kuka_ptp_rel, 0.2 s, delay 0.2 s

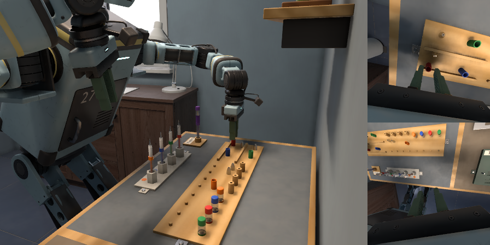R joints 120 73 -63 129 -64 99 -132, 357 -278 283, 0 25 -97, 24 -94 -24, 26. L joints 110 50 -96 105 82 -80 56, 495 253 43, 0 0 -100, 0 -100 0, 26. Torso joints 385. Base. Camera 742 -757 414, -39 87 -30, 92 40 -2

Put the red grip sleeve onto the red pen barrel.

L: PTP_REL {A1 -0.32, A2 -0.10, A3 -0.09, A4 -0.26, A5 -0.24, A6 0.30, A7 -0.10}
